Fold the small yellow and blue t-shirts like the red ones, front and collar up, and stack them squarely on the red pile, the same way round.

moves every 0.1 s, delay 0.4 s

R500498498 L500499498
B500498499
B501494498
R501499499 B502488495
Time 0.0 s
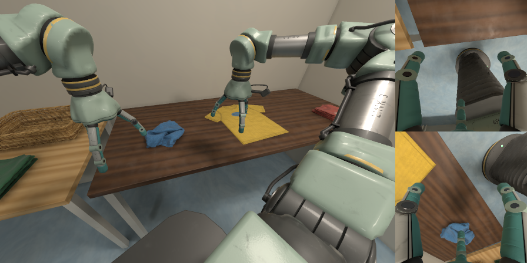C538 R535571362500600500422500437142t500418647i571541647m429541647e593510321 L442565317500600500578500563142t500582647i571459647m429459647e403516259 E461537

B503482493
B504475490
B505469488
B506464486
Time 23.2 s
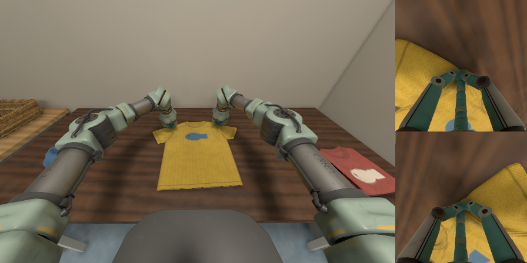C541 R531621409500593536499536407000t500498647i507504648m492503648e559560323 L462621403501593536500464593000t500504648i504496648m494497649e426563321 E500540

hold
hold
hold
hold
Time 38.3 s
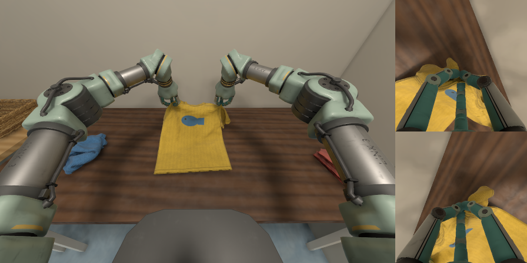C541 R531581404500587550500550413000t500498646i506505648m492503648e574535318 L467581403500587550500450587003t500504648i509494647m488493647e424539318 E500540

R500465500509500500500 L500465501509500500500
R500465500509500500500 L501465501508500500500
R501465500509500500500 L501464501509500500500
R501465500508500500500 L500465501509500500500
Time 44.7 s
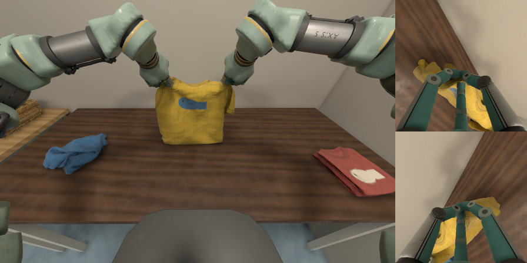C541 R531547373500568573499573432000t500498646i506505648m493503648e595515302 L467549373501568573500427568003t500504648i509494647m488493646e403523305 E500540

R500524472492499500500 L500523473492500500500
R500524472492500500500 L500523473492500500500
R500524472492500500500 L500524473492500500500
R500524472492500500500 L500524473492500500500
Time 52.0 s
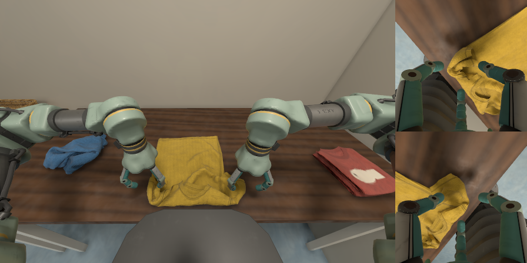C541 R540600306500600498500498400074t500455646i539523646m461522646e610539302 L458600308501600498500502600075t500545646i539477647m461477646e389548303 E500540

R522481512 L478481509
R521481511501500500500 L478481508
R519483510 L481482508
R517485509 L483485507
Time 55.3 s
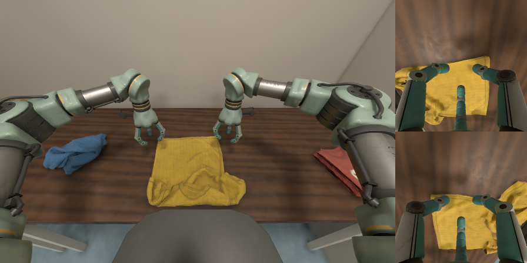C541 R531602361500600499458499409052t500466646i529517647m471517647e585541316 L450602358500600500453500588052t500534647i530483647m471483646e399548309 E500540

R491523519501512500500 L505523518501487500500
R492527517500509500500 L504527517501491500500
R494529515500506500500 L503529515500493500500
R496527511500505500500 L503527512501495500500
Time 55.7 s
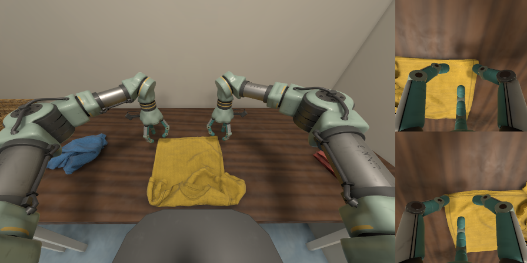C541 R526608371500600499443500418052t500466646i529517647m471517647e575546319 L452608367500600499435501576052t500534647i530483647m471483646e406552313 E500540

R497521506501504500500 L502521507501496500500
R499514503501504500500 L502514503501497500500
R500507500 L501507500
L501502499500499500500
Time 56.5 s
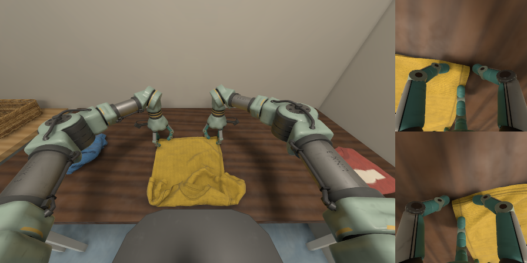C541 R523622378500600500433500426051t500466646i529517647m472517646e566555322 L453622374501600500426500568051t500534647i530483647m471483646e412561316 E500540

Rt500502500i498499500m501498500 Lt500498500i497500500m501501501
R500501499t500504500i496498500m503497500 L501501498t500495500i495502500m503502500
R499501498t500504500 L502501498m504503500
R498501498t500504500i496498500m503498500 L502501498t500495500i496503500m504503500
R498501498t500504500i496498500m503498501 L502501498t500495500i496502500m504502500
R498501498t500504500i496498500 L503501498t500495500i496502500m504502500
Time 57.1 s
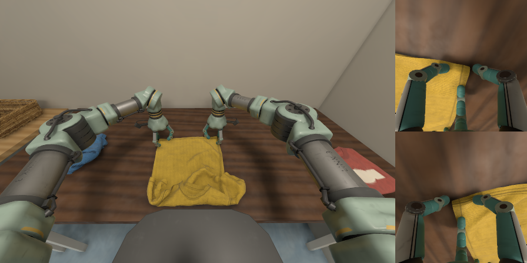C541 R523622378500600499433499426050t500467646i529516646m472517646e566556322 L453622374501600500426500567050t500532647i529483647m472483647e412561317 E500540

R498501498t500504500i496498500m503499500 L503501498t500495500i496502500m504502500
R498501498t500504500i496498500m504498500 L503500498t500495500i496502500m504502500
R498501498t500504500i496498500 L503500497t500495500i496502500m504502500
R498501498t500504500i496498500m503499500 L503500497t500495500i496502500
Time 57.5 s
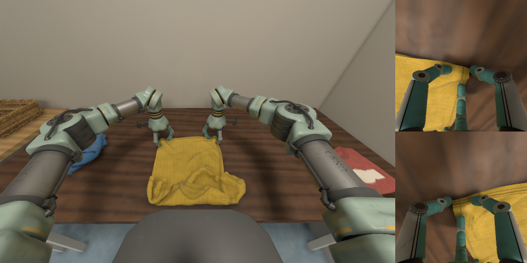C541 R523622378500600499433500426041t500473646i525514646m475514646e565556322 L454622374501600500426500567038t500526647i524486646m476486646e413561317 E500540

R498501497t500504500i496499500m504499500 L503500497t500495500i496502500m504502500
R498501497t500504501i496499501m503499501 L503500498t500495500i496502500
R497501497t500504501i497499501m503499501 L503500498t500495500i496502500m503502500
Rt500505500i496498501m503499501 L504500498t500495500i496502500m503502500
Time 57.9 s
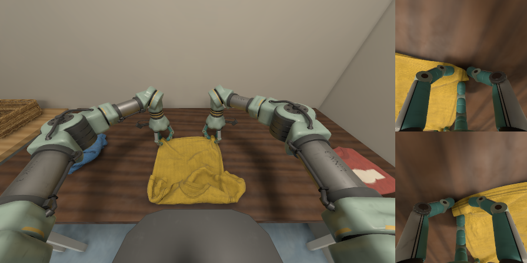C541 R522622378500600500433500426031t500478646i521512646m478511646e565556322 L455622374501600500426500567027t500520647i520489646m480489646e413561317 E500540

R497501498t500506499i496498500m504499500 Lt500495500m503501501
Rt500506499i495498500m504499500 L504500497t500495500i496502501m503501501
R497502498t500505500i495498500m504499500 Lt500495500m504501501
R498501497t500504500m504499500 L504501497t500495500i496502500m504502500
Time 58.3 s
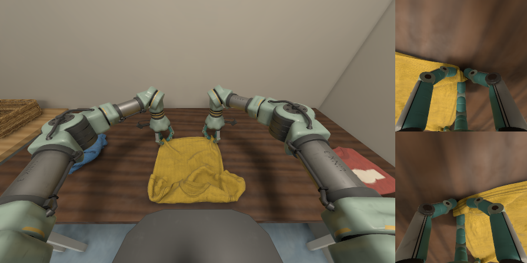C541 R521622378500600500433500426024t500482647i518510646m481509646e565556322 L456622374501600500426500567019t500514647i516491646m483491646e413561317 E500540

R497501497t500504500i496498500m504499500 L504501498t500494500i495502500m505502500
Rt500505500i496498500m504499500 L504501498t500493499i494503499m505502500
R497502498t500505500i495498500m504498500 L503501498t500498499i498500499m505502500
R497502498t500506499i495498500m504498500 L503502497m506503499
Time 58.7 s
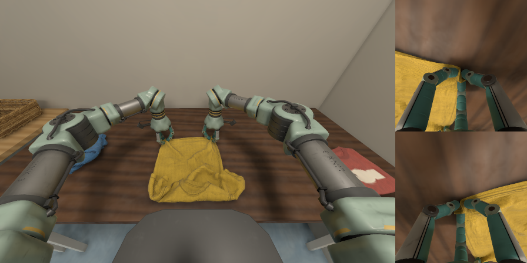C541 R520622377500600500433500426013t500489646i513507646m485508646e564556322 L457622374501600500426500567009t500508647i513493647m486493647e414561317 E500540

R497502497t500502499i499500500m505498500 L504502497t500492496i493504496m506503496
Ri499500499m505497499 Lt500479488i477513485m521511485
Rm504498499 Lt500469479i466520472m533518472
Rt500514493i485492492m514493492 Lt500465473i462523463m537522463
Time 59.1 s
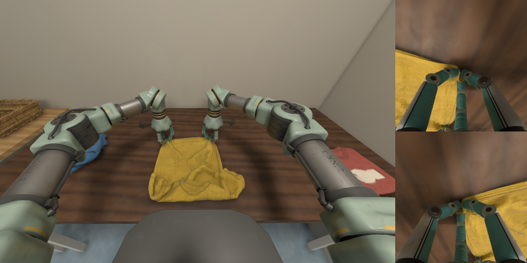C541 R519622377500600500433500426007t500491648i510505647m488506647e563556323 L458621374501600500426500567006t500507649i512493648m490495648e414561317 E500540

Rt500526484i471484479m527485479 Li463523464m537522464
Rt500535474i462479463m537480464 Lt500466474
hold
Rm536479465
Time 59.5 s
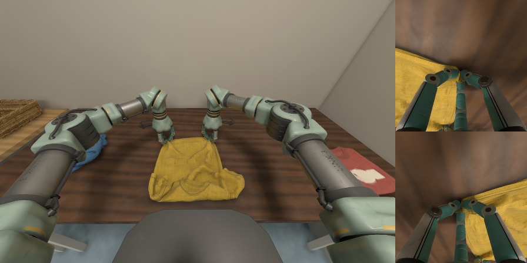C541 R518622377500600500433500426004t500492648i509505647m490505647e563556322 L459622373501600500426500567002t500505647i510493647m492494646e415561317 E500540

Ri463478464
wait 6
R501499497 L500498498
R501495496 L500495497
R501490495 L500490497
R501485494 L500485496
R501482494 L501481496
R500480493 L501479496
R500480493 L501479496
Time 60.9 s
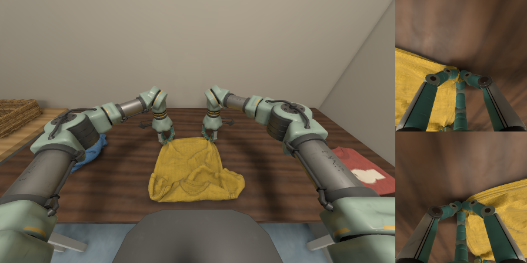C541 R518621376500600500433500426003t500493647i508505646m491506646e563555322 L459621372501600500426500567002t500505647i510493647m492494646e414560317 E500540

R500479493 L500480496
R501480493 L500480496
R501480493 L500480496
R501482494 L500481496
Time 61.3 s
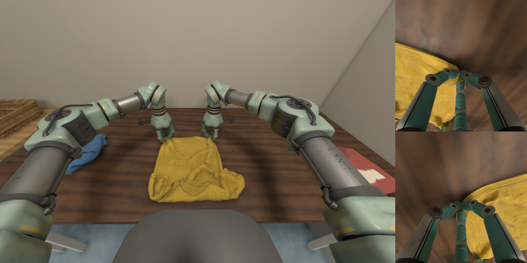C541 R518615374500600500433500426003t500493647i508505646m491506646e565551322 L459615372501600500426500567002t500505647i510493647m492494646e414556317 E500540

R500484494 L500483496
R500487495 L500488497
R500490496 L500491498
L500494498
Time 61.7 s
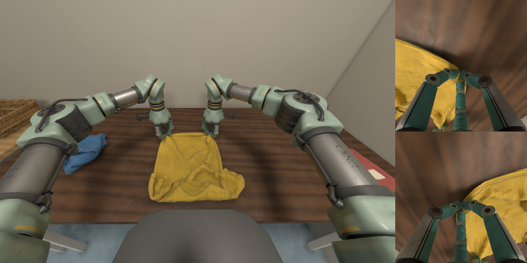C541 R518608373500600500433500426003t500493647i508506646m491506646e567547321 L459608371501600500426500568002t500505647i510493647m492494646e413552316 E500540

hold
hold
hold
hold
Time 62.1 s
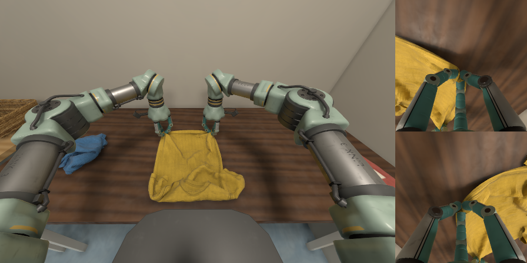C541 R518605372500600500433500426003t500493647i508506646m491506646e567544321 L459605370501600500426500567002t500505647i510493647m492494646e413550316 E500540

hold
L501499499
hold
R501495498 L501495498
R501489496501500500500 L501489497501500500500
R502481494502500500500 L502481495502501500500
R503474492502499500500 L502474493502502500500
R504468491503499500500 L503467492503503501500
R504464490503499500500 L503464491503503501500e500484498
R504462489503499500500 L504462490503503501500e500483497
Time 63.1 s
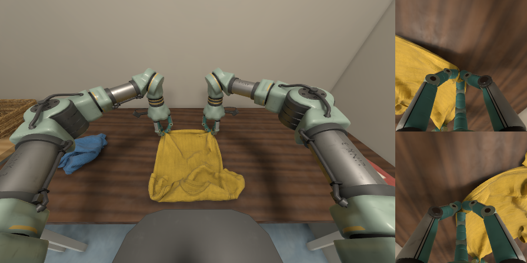C541 R518603371500600500433500426003t500493647i508506646m491506646e568542320 L459603370501600500426500568002t500505647i510493647m492494646e412548316 E500540

R504461488503499500500 L504462489503503500500e499482496
R504462487 L504461488503503500500
R504462486503499500500 L503461487503503500500
R504462486 L503461487503503500500
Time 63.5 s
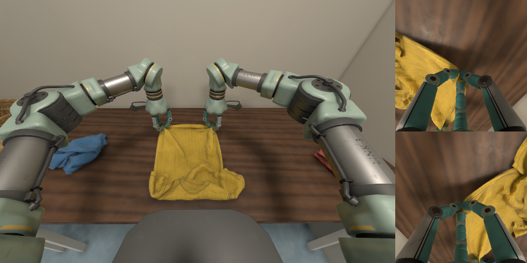C541 R519593369500600504434503425003t500493647i508506646m491506646e572535318 L459593368500600504428497570002t500505647i510493647m492494646e411543315 E500540

R504461486503499500500 L504462487503503500500
R504462486503500500500 L504462486503503500500
R504462485503499500500 L504462486502503500500
R505463485503500500500 L504462486503503500500
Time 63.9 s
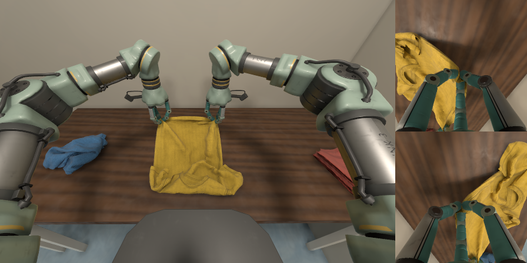C541 R520580365500600507434505425003t500493647i508505646m491506646e575527315 L461580364500600508431495572002t500505647i510493647m492494646e410534312 E500540

R504462484503499500500 L504463485503503501500
R504462484503499500500 L504463485503503501500
R504462484503498500500 L504463484503503501500
R505463484503497499500 L504463484503503500500
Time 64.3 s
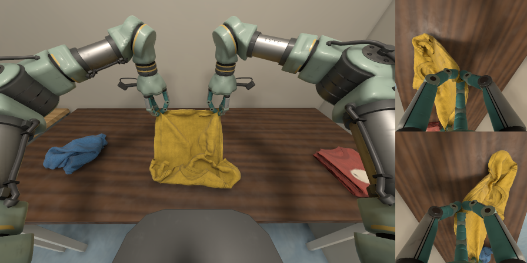C541 R522567360500599511435508425003t500493647i508505646m491506646e577519311 L462567360501599511434492574002t500505647i510493647m492494646e409526310 E500540

R505464483504497499500 L504463483504503500500
R505464483504497499500 L504463483504503501500
R505464482504497499500 L505463482504503501500
R505464481504497499500 L505464482504503501500
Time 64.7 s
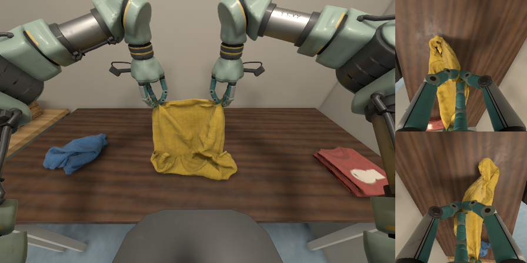C541 R523554356500599514436511424003t500493647i508506646m491506646e579511307 L463554355500599515437489576002t500505647i510493647m492494646e410518306 E500540

R505464481504497499500 L505464481504504501500
R505464481504496499500 L504465481504504501500
R505464480504496499500 L505465480504503501500
R505465480504497499500 L505465480504503501500
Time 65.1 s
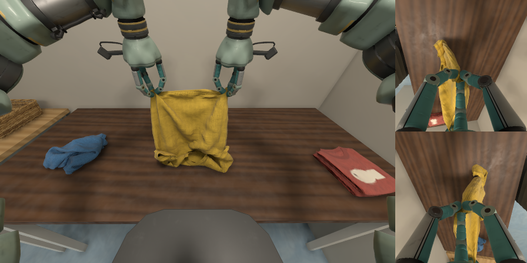C541 R525542350501598519439516422003t500493647i508506646m491506646e581503301 L464542350500598519440485578002t500505647i510493647m492494646e411509302 E500540

R505465479504497499500 L505465479504503501500
R505466479504497500500 L504465479504503501500
R505466479504497500500 L504465478504503500500
R505466479504497499500 L504466478504503500500
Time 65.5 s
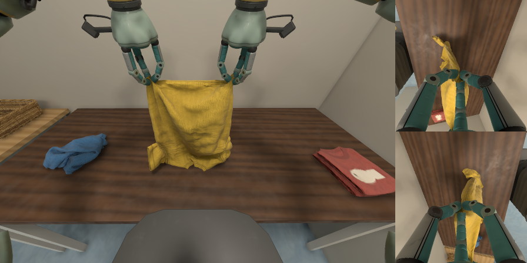C541 R526530344501597524443520420003t500493647i508506646m491506646e582496294 L466530344500597524443480580002t500505647i510493647m492494646e412502297 E500540

R505466479504497499500 L505466478504503500500
R505468479504497499500 L505468479504503501500
R504471481503497499500 L504471481503503501500
R504477485502498499500 L503477485503502501500
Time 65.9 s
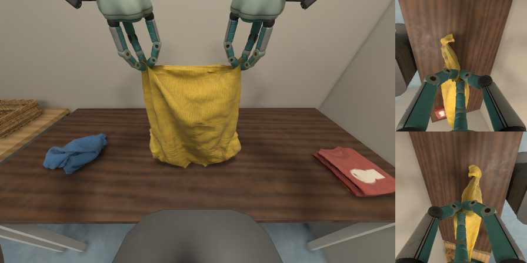C541 R528518338500596529446524420002t500493647i508506646m491506646e583490287 L467518337500596529446476581002t500505647i510493647m492494646e413494290 E500540

R502483489502498500500 L502483488
R501489493501499500500 L501489493501501500500
hold
hold
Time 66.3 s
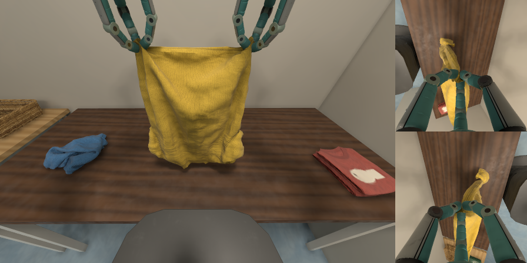C540 R530508331500595533449528419002t500493647i508506646m491506646e583484280 L469508331500594533449472582002t500505647i510493646m492494646e415488284 E500540

hold
hold
hold
hold
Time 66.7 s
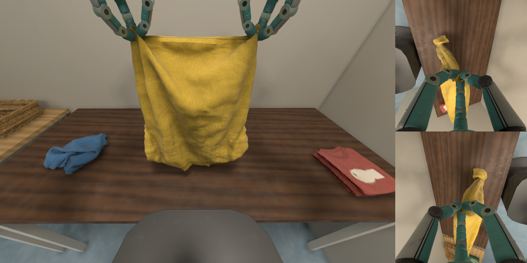C540 R530504329500594534450529419002t500493647i508506646m491506646e583483279 L469504329501594534450471582002t500505647i510493646m492494646e416486283 E500540

hold
hold
hold
hold
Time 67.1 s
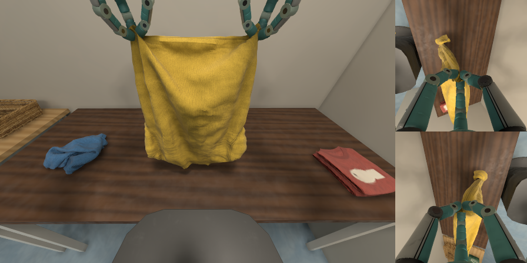C540 R530504329500594534450529419002t500493647i508506646m491506646e583483278 L469504329501594534450471582002t500505647i510493646m492494646e416486283 E500540

hold
B496500500
B487500500
L500498496501500500500 B480500500
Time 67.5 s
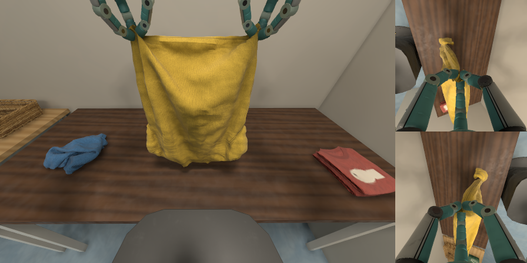C540 R530504329500594534450529419002t500493647i508506646m491506646e583483278 L469504329501594534450471582002t500505647i510493646m492494646e416486283 E500540

B482500500
hold
hold
hold
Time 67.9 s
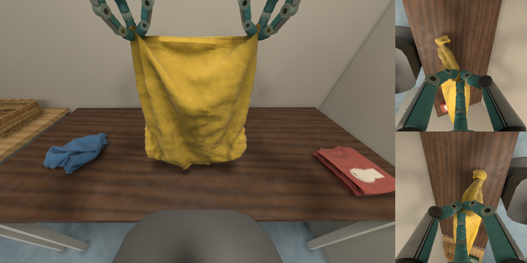C541 R530505329500594533450529419002t500493647i508506646m491506646e583483275 L469505329500594533450471582002t500505647i510493646m492494646e416486279 E500540

hold
hold
hold
hold
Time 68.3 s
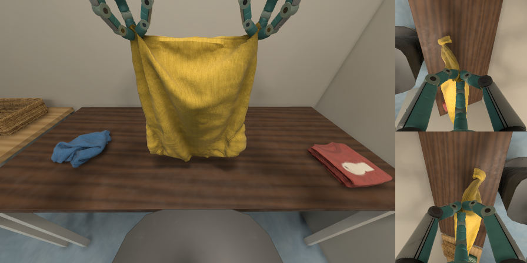C540 R530504330500594534450529419002t500493647i508506646m491506646e583483281 L469504330501594535450470581002t500505647i510493646m492494646e416487285 E500540

hold
hold
hold
hold
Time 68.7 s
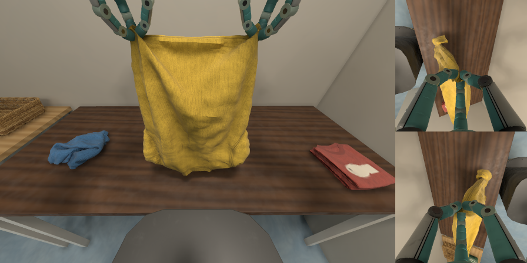C541 R530504329500594534450529419002t500493647i508506646m491506646e583483278 L469504328501594535450470582002t500505647i510493646m492494646e416486282 E500540

hold
R500498497 L500498497
hold
hold
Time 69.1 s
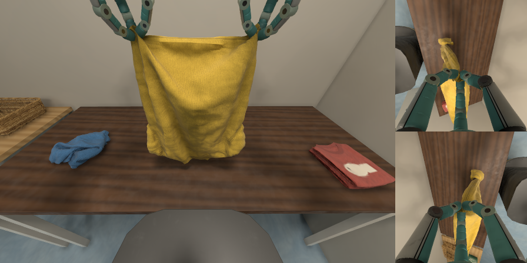C541 R530505330500594534450529419002t500493647i508506646m491506646e583483278 L469505329501594534450471582002t500505647i510493646m492494646e416486282 E500540

hold
hold
hold
hold
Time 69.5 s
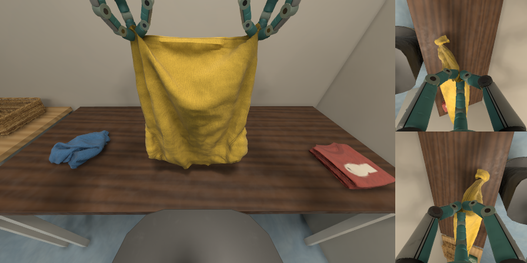C540 R530504329500594534450529419002t500493647i508506646m491506646e583483279 L469504329501594535450470582002t500505647i510493646m492494646e416486283 E500540

hold
hold
hold
hold
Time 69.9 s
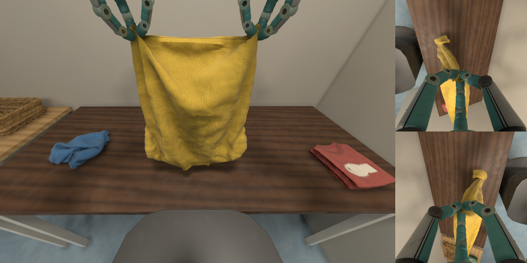C541 R530505330500594534450529419002t500493647i508506646m491506646e583483278 L469505329501594534450470582002t500505647i510493646m492494646e416486283 E500540

hold
hold
hold
hold
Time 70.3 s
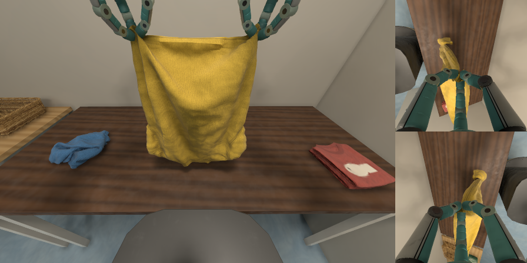C540 R530505330500594534450529419002t500493647i508506646m491506646e583483279 L469505329501594534450470582002t500505647i510493646m492494646e416486283 E500540

hold
hold
hold
hold
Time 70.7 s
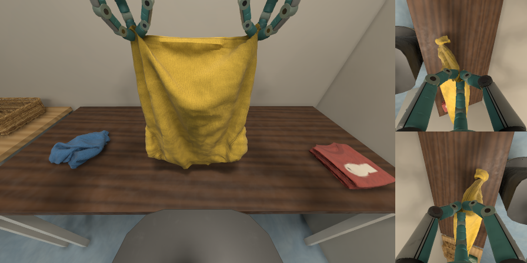C540 R530505330500594534450529419002t500493647i508506646m491506646e583483279 L469505329501594534450470582002t500505647i510493646m492494646e416486283 E500540

hold
hold
hold
hold
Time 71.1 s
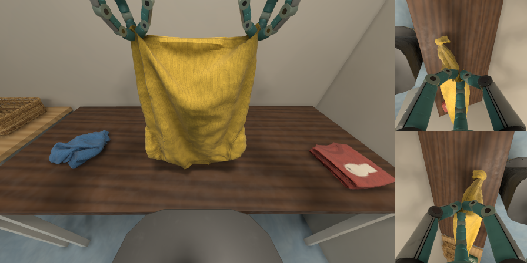C540 R530505330500594534450529419002t500493647i508506646m491506646e583483279 L469505329501594534450470582002t500505647i510493646m492494646e416486283 E500540

R500498495499500500500 L500498495499500500500
R500497491498500501500 L500497492498500499500
R500495486497500502500 L501495487497500498500
R500494482496499502500 L501494483495500498500
